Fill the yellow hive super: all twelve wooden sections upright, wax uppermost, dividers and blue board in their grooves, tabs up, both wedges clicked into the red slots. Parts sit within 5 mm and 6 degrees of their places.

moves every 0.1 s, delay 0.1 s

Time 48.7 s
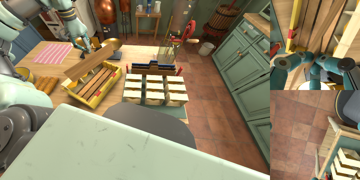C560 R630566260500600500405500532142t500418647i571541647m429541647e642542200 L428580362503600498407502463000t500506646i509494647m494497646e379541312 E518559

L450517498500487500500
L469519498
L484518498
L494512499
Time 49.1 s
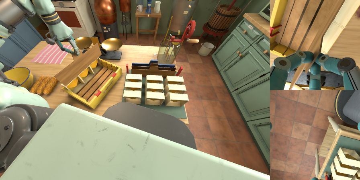C560 R630566260500600500405500532142t500418647i571541647m429541647e642542200 L413585362504600498413502450000t500506646i509494647m494497646e374543305 E518559

L498507499
hold
hold
hold
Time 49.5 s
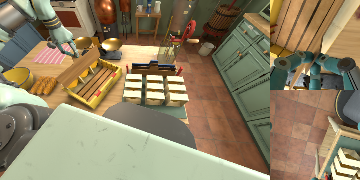C560 R630566260500600500405500532142t500418647i571541647m429541647e642542200 L412587362504600498414502450000t500506646i509494647m494497646e373544305 E518559

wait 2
L498507503496501502500
L495515507493502503500
L494522508
L493524506
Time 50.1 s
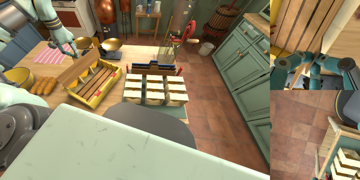C560 R630566260500600500405500532142t500418647i571541647m429541647e642542200 L411590363502600494413499451000t500506646i509494647m494497646e375544307 E518559

L495523503
L496522502
L497518501
L499515500
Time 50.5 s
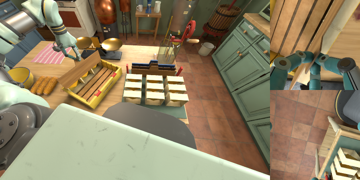C560 R630566260500600500405500532142t500418647i571541647m429541647e642542200 L410597364501600492413497451000t500506646i509494647m494497646e375546308 E518559

L500510501
L501507502
L500507500502500499500
L499509497504500498500
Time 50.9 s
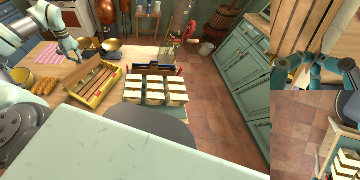C560 R630566260500600500405500532142t500418647i571541647m429541647e642542200 L410601365501600492413497451000t500506646i509494647m494497646e376547308 E518559

L497512494505500497500
L497517493505500497500
L497523494
L498528495
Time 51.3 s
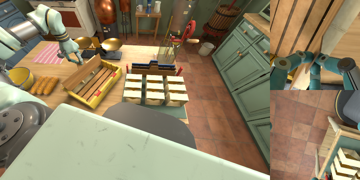C560 R630566260500600500405500532142t500418647i571541647m429541647e642542200 L409605364503600497413501451000t500506646i509494647m494497646e373549304 E518559

L498529497
L499526498
L499520499
L500513499
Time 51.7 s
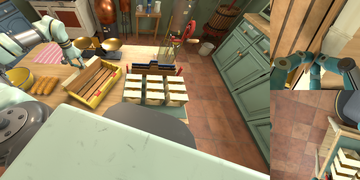C560 R630566260500600500405500532142t500418647i571541647m429541647e642542200 L409614363504600498413502451000t500506646i509494647m494497646e372551303 E518559

L500507499
hold
hold
hold
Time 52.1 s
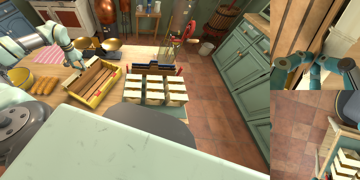C560 R630566260500600500405500532142t500418647i571541647m429541647e642542200 L409617363504600498413503451002t500507647i510494647m493497646e372552303 E518559

Lt500489494i485509491m513507492
Lt500496498i495503497m505503497
Lt500501500i501500500m499500500
Lt500502500i502499500m498499500
Lt500503500i502499500m497498500
Lt500504500i503498500m497498500
Lt500514500i510494499m490494500
Lt500523499i516491499m483490500
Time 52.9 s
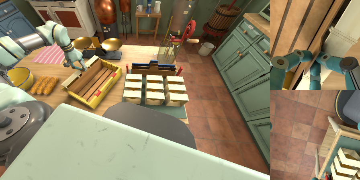C560 R630566260500600500405500532142t500418647i571541647m429541647e642542200 L409617363504600498413502451008t500510646i513492647m490495646e372552303 E518559

Lt500531499i521489500m478487501
Lt500537496i521489500m478487500
Lt500519499i514493500m483489500
Lt500503501i507496500m486491500
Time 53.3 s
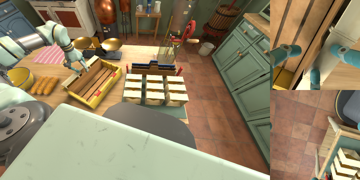C560 R630566260500600500405500532142t500418647i571541647m429541647e642542200 L409617363504600498413502451068t500549644i535480647m468482646e372552303 E518559

Lt500494503m490494500
L500498499t500495502m493496500
L500497499
L500491499i499501500m499499501
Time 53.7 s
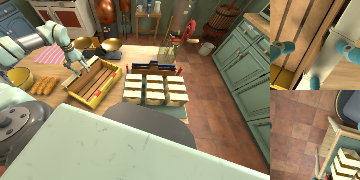C560 R630566260500600500405500532142t500418647i571541647m429541647e642542200 L409617363504600498413502451077t500546647i539478647m457475646e372552303 E518559

L501483499t500495499i493504499m508505500
L507472494501505500500t500491499i488507498m515509499
L514466487501510500500t500501500i501499500m500501500
L524469479501517500500i506496501m498499501
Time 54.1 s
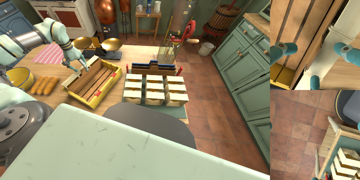C560 R630566260500600500405500532142t500418647i571541647m429541647e642542200 L410612362504600498412503453061t500539646i531482646m465480646e372550302 E518559

L531478472501522501500
L537487468500525501500m499499500
L539493466500527501500
L540496466500527500500
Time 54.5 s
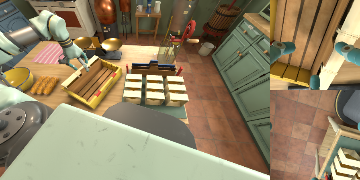C560 R630566260500600500405500532142t500418647i571541647m429541647e642542200 L419605355503600498404502473074t500545646i539478647m461478647e372549302 E518559

L538497467501526500500
L533498471501522500500
L525498477501518500500
L516498485
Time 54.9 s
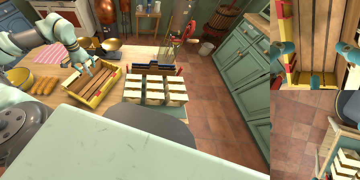C560 R630566260500600500405500532142t500418647i571541647m429541647e642542200 L430605346502600499400502499074t500545646i539478647m461477647e373549304 E518559

hold
hold
L501499498499501500500
hold
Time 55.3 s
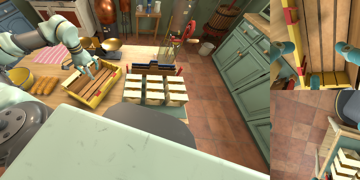C560 R630566260500600500405500532142t500418647i571541647m429541647e642542200 L433604343502600499400502506074t500545646i539478647m461477647e373549305 E518559

hold
hold
B499500500
B493498500
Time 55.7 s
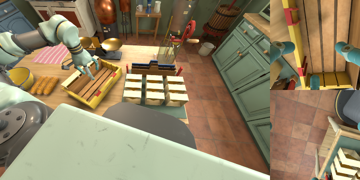C560 R630566260500600500405500532142t500418647i571541647m429541647e642542200 L433604343501600498400502506074t500545646i539478647m461477647e373549305 E518559

B486496500
B483496500
B489497500
B497491498
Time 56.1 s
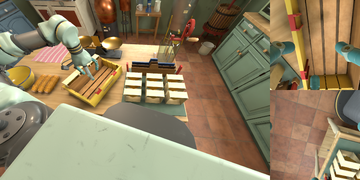C559 R630566260500600501405500532142t500418647i571541647m429541647e642542202 L433604343502600499400502506074t500545646i539478647m461477647e373549307 E518559

B505478494
B509462490
B511450487
B511443486
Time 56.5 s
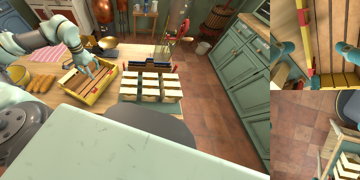C560 R631565260501600500405501532142t500418647i571541647m429541647e644542198 L435605342502600498400502506074t500545646i539478647m461477647e377549304 E518559

B511443485
B509449487
B507461490
L492502502500500499500 B504477494
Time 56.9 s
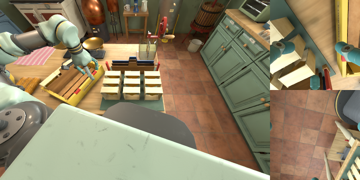C560 R629567260499600501405499532142t500418647i571541647m429541647e639542201 L432604343501600499400501506074t500545646i539478647m461477647e370549305 E518559

L492502502
hold
hold
hold
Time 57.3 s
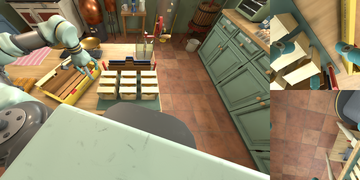C560 R630565260501600500405500532142t500418647i571541647m429541647e643541200 L433605343502600498400502506074t500545646i539478647m461477647e374549304 E518559

L505497498
hold
hold
hold
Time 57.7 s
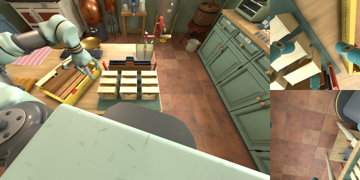C560 R630566260500600500405500532142t500418647i571541647m429541647e641542200 L433604343501600498400501506074t500545646i539478647m461477647e373549305 E518559

hold
E501500
E515500
E537500
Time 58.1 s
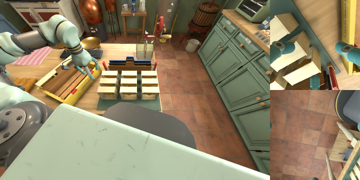C560 R630566259500600500405500533142t500418647i571541647m429541647e642542199 L434604343502600498400502507074t500545646i539478647m461477647e374549306 E519559

E556500
E558500
hold
hold
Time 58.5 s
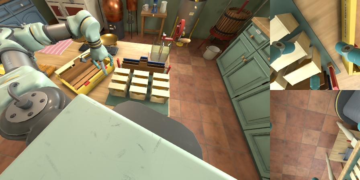C560 R633566231500600500414500552142t500418647i571541647m429541647e631542170 L458604355501600498404502528074t500545646i539478647m461477647e392549331 E531559

hold
hold
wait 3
L504501494500504500500
L509503487500508500500
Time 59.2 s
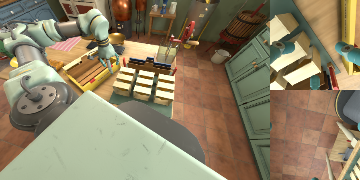C560 R633566228500600500416500554142t500418647i571541647m429541647e629542167 L462604356501600498405502531074t500545646i539478647m461477647e395549333 E532559

L516506478501513500500
L521508470501518500500
L525510465501521500500
L527511462501523500500
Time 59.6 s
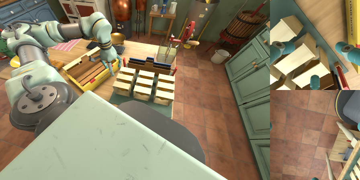C560 R633566228500600500416500554142t500418647i571541647m429541647e629542167 L466606350501600499410501543074t500545646i539478647m461477647e398550336 E532559

L527511462501523500500
L526510464501522500500
L522508470501518500500
L516506476500514500500
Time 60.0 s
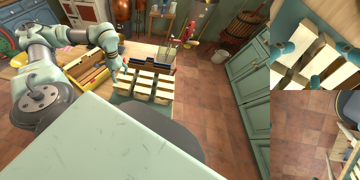C560 R633566228500600500416500554142t500418647i571541647m429541647e629542167 L475610338500600500424500565074t500545646i539478647m461477647e405553342 E532559

L509504485500509500500
L504502491
L501500496
hold
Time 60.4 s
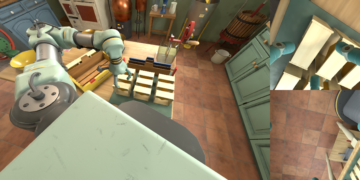C560 R633566228500600500416500554142t500418647i571541647m429541647e629542167 L478611334500600500429500570074t500545646i539478647m461477647e408554344 E532559

hold
L500505500
L500511500
L500517500
L500520500
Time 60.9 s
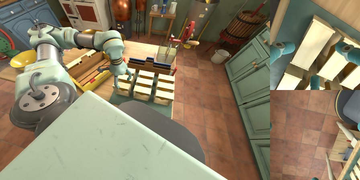C560 R633566228500600500416500554142t500418647i571541647m429541647e629542167 L478613334500600500429500571074t500545646i539478647m461477647e409555344 E532559

L499519500
L499517499
L499512499
hold
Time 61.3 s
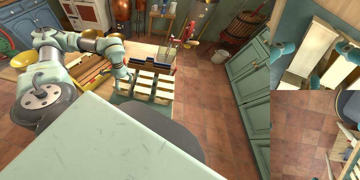C560 R633566228500600500416500554142t500418647i571541647m429541647e629542167 L478619334500600500429500571074t500545646i539478647m461477647e409558343 E532559

hold
hold
hold
Lt500496500i496502500m504502500
Lt500488500i490506500m510506500
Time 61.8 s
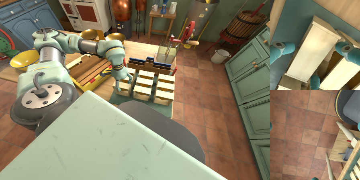C560 R633566228500600500416500554142t500418647i571541647m429541647e629542167 L478620334500600500429500571074t500545646i539478647m461477647e409558343 E532559

Lt500497500i496503499m504502500
Lt500498500i498501500m502501500
Lt500499500i498501500m501501500
Lt500495499i495503499m505503499
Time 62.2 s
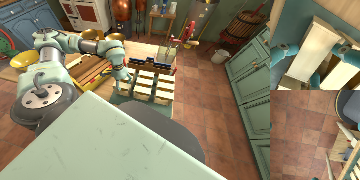C560 R633566228500600500416500554142t500418647i571541647m429541647e629542167 L478620334500600500429500571061t500539647i533481647m467481647e409558343 E532559

hold
hold
L499497499i495503499
L498486499i496502499m502500500
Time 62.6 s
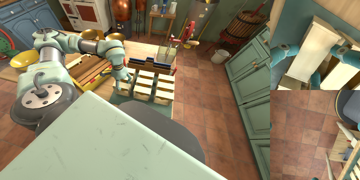C560 R633566228500600500416500554142t500418647i571541647m429541647e629542167 L478620334500600500429500571056t500536646i532482647m469483646e409558343 E532559

L497472498500499500500
L493453498500498500500m502499500e495476499
L487439499500496500500e489469495
L476433502500492500500
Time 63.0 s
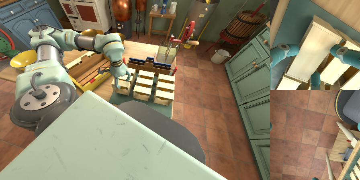C560 R633566228500600500416500554142t500418647i571541647m429541647e629542166 L476607334500600500428500569056t500536646i532481647m469483646e407553343 E532559

L465435507500488500500
L452445513500483500500
L442457519499479500500
L434471524499476500500
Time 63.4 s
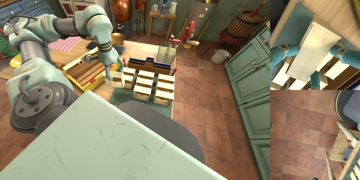C560 R633566228500600500416500554142t500418647i571541647m429541647e629542167 L465592337500600500419500558056t500536646i532481647m469483646e396545334 E532559

L430482527499474500500
L429491529500474500500
L429496530500473501500
L428498530500473501500
